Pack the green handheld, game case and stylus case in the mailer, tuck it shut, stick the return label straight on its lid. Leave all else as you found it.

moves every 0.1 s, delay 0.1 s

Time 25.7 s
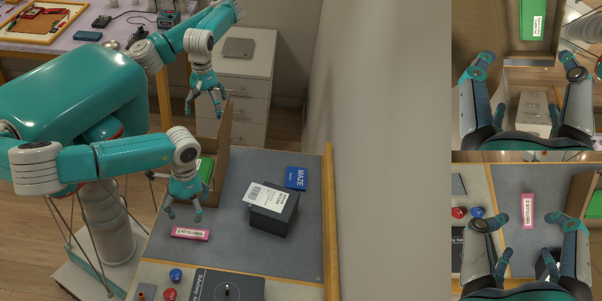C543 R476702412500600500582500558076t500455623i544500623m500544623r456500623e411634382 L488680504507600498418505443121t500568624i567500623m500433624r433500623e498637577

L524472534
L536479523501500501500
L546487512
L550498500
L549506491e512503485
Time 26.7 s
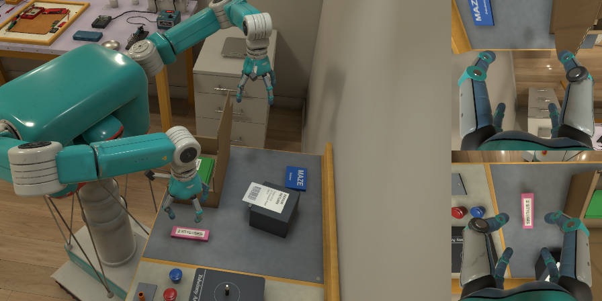C543 R476702412500600500582500558076t500455623i544500623m500544623r456500623e411634382 L529680506504600499418503443121t500568624i567500623m500433624r433500623e504644571

L524531466
L524531467e513512467
L523531467
L523530467
L524531467
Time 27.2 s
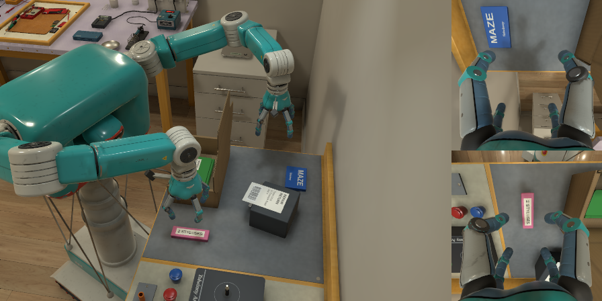C543 R476702412500600500582500558076t500455623i544500623m500544623r456500623e411634382 L544700486504600499418503443121t500568624i567500623m500433624r433500623e512652551

L524530467
L523529467500500498500
L520525471
L516520477
L511513486
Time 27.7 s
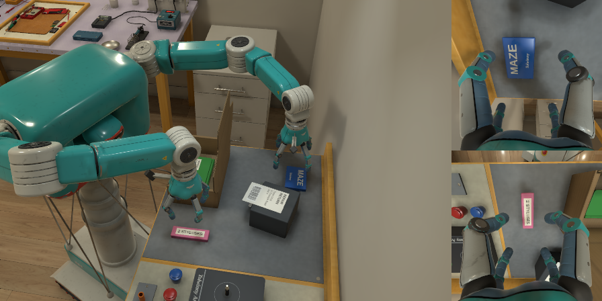C543 R476702412500600500582500558076t500455623i544500623m500544623r456500623e411634382 L555715470505600500418504443121t500568624i567500623m500433624r433500623e513662529

L506506492
hold
hold
hold
L498507501t500497500i497500500m500502500r503500500
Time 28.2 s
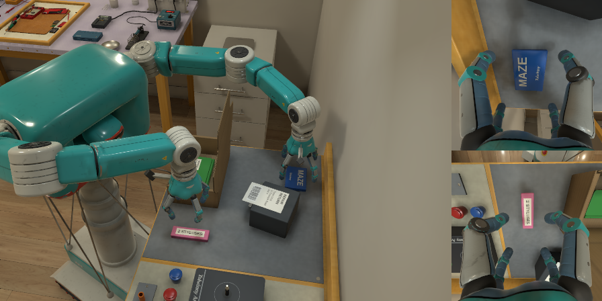C543 R476702412500600500582500558076t500455623i544500623m500544623r456500623e411634382 L558718467505600499418504443121t500568624i567500623m500433624r433500623e512663526

L497516501500501500500t500496501i493500502m500506502r506500502
L497520502t500497500i497500500m500502500r503500500
L498519501t500497500i494500501m500505501r505500501
L499516501t500491501i487500502m500513502r513500502
L499513501t500498499i498500499m500502499r502500499
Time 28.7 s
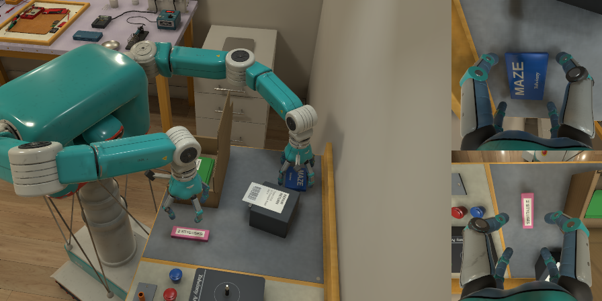C543 R476702412500600500582500558076t500455623i544500623m500544623r456500623e411634382 L557727468505600499418504443112t500563624i561500624m500438624r438500624e512668527

L499507501t500499499
Lt500497500i495500500m500504500r505500500
Lt500488501i481500500m500518500r518500500
Lt500482500i473500498m500526499r526500499
Lt500480499i475500497m500525497r528500498
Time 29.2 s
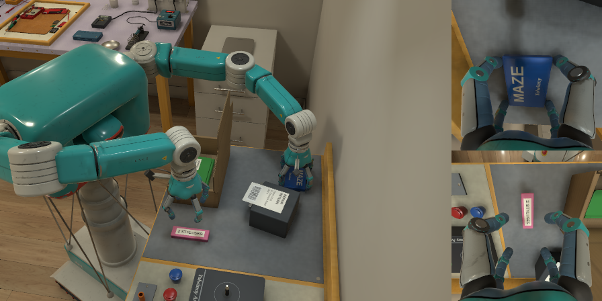C543 R476702412500600500582500558076t500455623i544500623m500544623r456500623e411634382 L557730468505600500418503443096t500557624i550500624m500448625r445500624e512669526

Lt500481499r527500497
hold
L501501500499500499500
Lr526500498
hold
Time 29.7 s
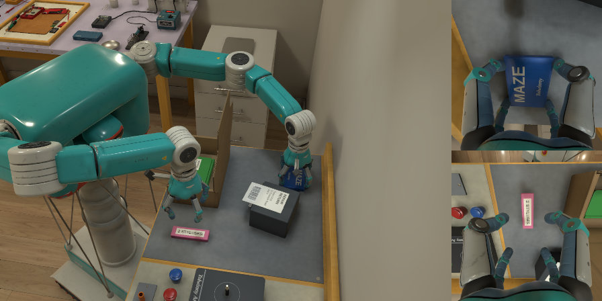C543 R476702412500600500582500558076t500455623i544500623m500544623r456500623e411634382 L557730468504600499418503443092t500555624i549500624m500450624r446500623e512669526

R500500500 L500500500
R499507502 L500491500
R499516504 L500480501499499499500
R498525505500499500500 L494468508499494499500
R497531506 L487462516499487500500
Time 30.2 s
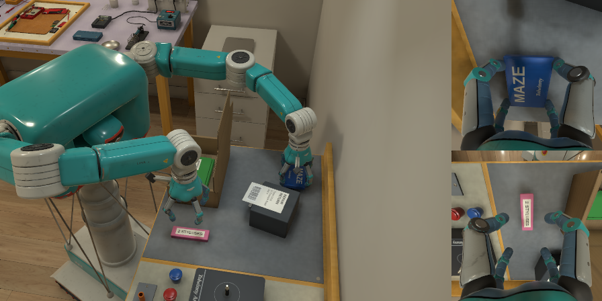C543 R476708413500600500582500558076t500455623i544500623m500544623r456500623e413638382 L557724468505600499419504442092t500555624i549500624m500449624r446500624e513665530

R497526505500499500500e506512500 L482462525499480500500
R498518504e504507501 L477464531498475500500
R499508503e502503501 L474466534498473501500
L475466533498472501500
L475466532498472501500
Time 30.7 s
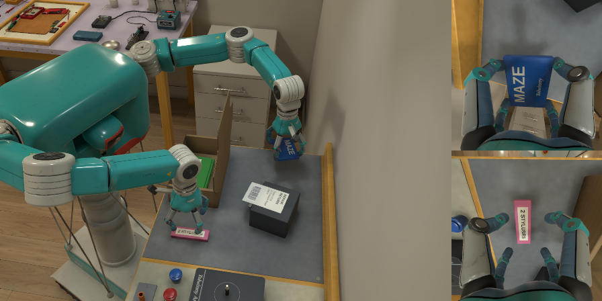C543 R475718415500600500581500559076t500455623i544500623m500544623r456500623e415641382 L545705483506600498450502413092t500555624i549500624m500449624r446500624e512653552

L475466533499473501500
L475465533499473501500
L475466533498472501500e485481532
L476466532498472500500
L475466532499472500500
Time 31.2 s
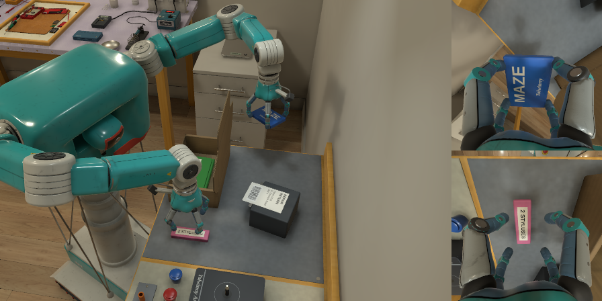C543 R475718415500600500581500559076t500455623i544500623m500544623r456500623e415641382 L532686501507600498500498400092t500555624i549500624m500449624r446500624e504643571

L472467532499472501500
R499499500 L469470529498471501500i478501497m499522498r526501498
L463475525498470500500
L457481520498470500500i478501497m499522498r526501498
L453489513498470501500i478501497m499522498r526501498
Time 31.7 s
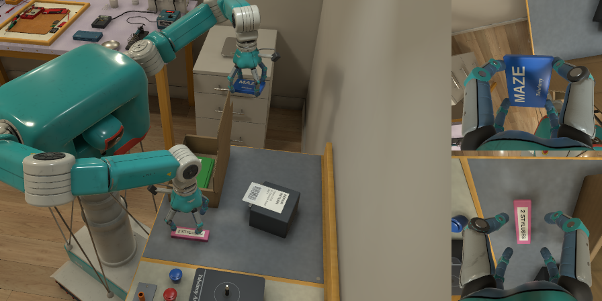C543 R475718415500600500581500559076t500455623i544500623m500544623r456500623e415642382 L514671516508600498553494415092t500555624i549500624m500449624r446500624e493639586

L450497505499470501500i478501497m499522498r526501498
L454506494499470501500i478501497m499522498r526501498
L460513484498469501500i478501497m499522498r526501498e505492489
L470520474497469501500i478501497m498522498r526501498
L479525467497469500500i478501497m498522498r526501498
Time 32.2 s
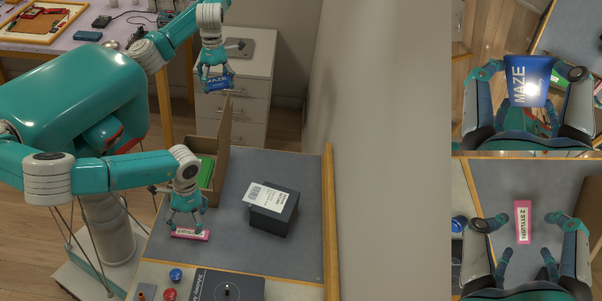C543 R475718415500600500581500559076t500455623i544500623m500544623r456500623e415641382 L491674513508600499590492458092t500555624i549500624m500449624r446500624e494635583

L486529463498470500500i478501497m498522498r526501498
L489530461498472501500i478501497m498522498r526501498
L490530460497472501500i478501497m498522498r526501498e518501453
L490530460497472500500i478501497m498522498r526501498e514501451
L491529461498472499500i478501497m498522498r526501498
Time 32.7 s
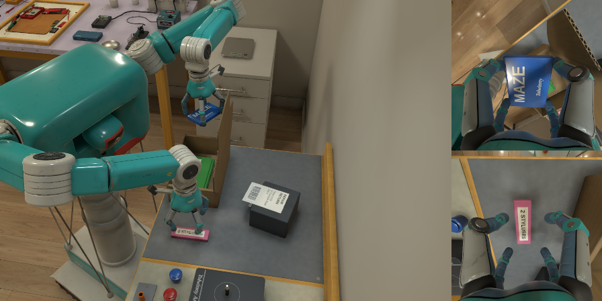C543 R475719415500600500581500559076t500455623i544500623m500544623r456500623e415642382 L484691492508600499599493512092t500555624i549500624m500449624r446500624e505635557

L491529462498473499500i478501497m498522498r526501498
L492526465497476500500i478501497m498522498r526501498
L493521471497480500500i478501497m498522498r526501498
L495514481498486499500i478501497m498522498r526501498
L497508489499492499500i478501497m498522498r526501498
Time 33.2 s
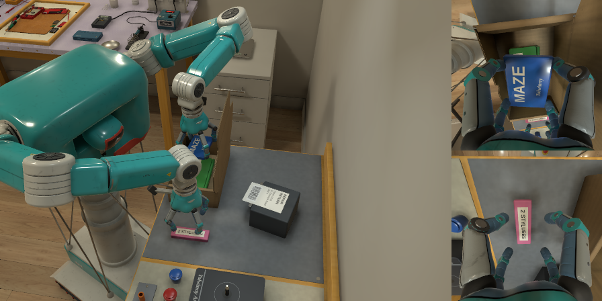C543 R475718415500600500581500559076t500455623i544500623m500544623r456500623e415642382 L480706472508600499584494554092t500555624i549500624m500449624r446500624e508639535

L498502496i478501497m498522498r526501498
Li478501497m498522498r526501498
Li478501497m498522498r526501498
Li478501497m498522498r526501498
R499499500i499500500m500499500r501500500 L499500500i478501497m498522498r526501498
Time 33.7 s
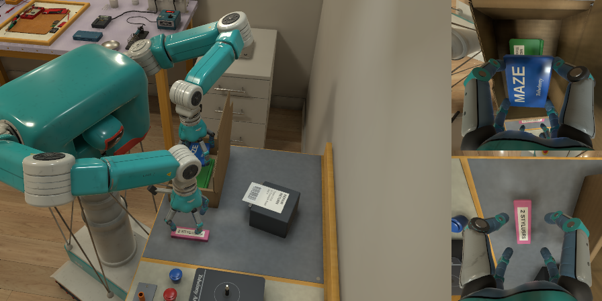C543 R475718415500600500581500559076t500455623i544500623m500544623r456500623e415642382 L479707470509600499581494558092t500555624i549500624m500449624r446500624e508639534

R501505499t500504500i494500500m500494500r506500500 L499506500i478501497m498522498r526501498
R502513497t500503500i497500500m500497500r503500500 L499514501i478501497m498522498r526501498
R503516497t500505500i494500500m500494500r506500500 L500522501i478501497m498522498r526501498
R502515497t500502500i499500500m500499500r501500500 L500526501i478501497m498522498r526501498
R501515498t500504499i494500499m500494499r506500499 L499522501i478501497m498522498r526501498
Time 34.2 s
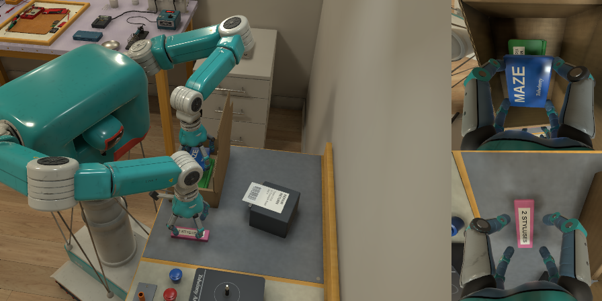C543 R477724413500600500581500559067t500459623i540500623m500540623r460500623e416646382 L480715470509600499581493558092t500555624i549500624m500449624r446500624e510645532

R501514499t500503500i498500500m500498500r502500500 L498516501i478501497m498522498r526501498e502508496
R500512500t500504500i495500500m500495500r505500500 L499511501i478501497m498522498r526501498e501505497
R499510500t500500501i500500501m500500501r500500501 L499509501i478501497m497522498r526501498e501504498
R499506500 L499505500500500501500i478501497m497522498r526501498
Rt500499500i502500500m500502500r498500500 Li478501497m497522498r526501498
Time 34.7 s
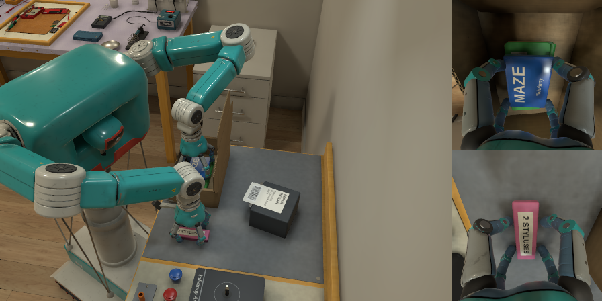C543 R477731413500600500581500559060t500463623i536500623m500536623r464500623e417650382 L479723470509600498582494558092t500555624i549500624m500450624r446500624e510648531

Rm500502500 Li478501497m497522498r526501498
Rt500505500i496500500m500496500r504500500 Lt500487500i483501498m498517499r520501499
Rt500512500i489500500m500489500r511500500 Lt500496500i494500500m499506500r507500500
Rt500507499i491500499m500491499r509500499 Lt500501500i501500500m500499500r499500500
Rt500514495i481500494m500481494r519500494 Lt500502500i502500500m500498500r498500500
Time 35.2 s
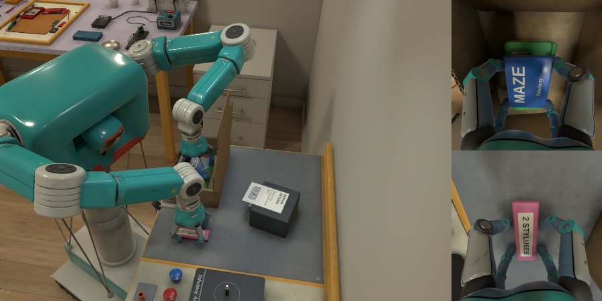C543 R477731413500600500581500559053t500466624i532500623m500532623r469500623e417650382 L479723470508600498582495558094t500556623i550500624m500449624r445500623e510648531

R500502501t500518493i477500490m500475490r524500490 Lt500503500i503500500m500497500r497500500
Rt500516494 Lt500504500i504500501m500496501r496500501
Rm500477491 Lt500504500i508500500m500494500r494500500
Ri479500492 Lt500502500
Lt500499500m500497499r500500499
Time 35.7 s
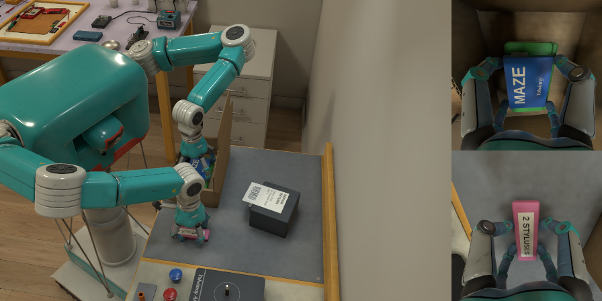C543 R477732413500600500581500559047t500470622i529500622m500530622r471500622e418650382 L479724470508600499582494558105t500561623i557500624m500443624r439500624e510648530

Li502500499
Lm500499499
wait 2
R499492500 L500489500t500498500i497500500m500502500r504500500
R499482501e497488501 L500478501t500493500i490500501m500509501r511500501
R499469507500500499500 L500467503t500495500i495500500m500505500r505500500
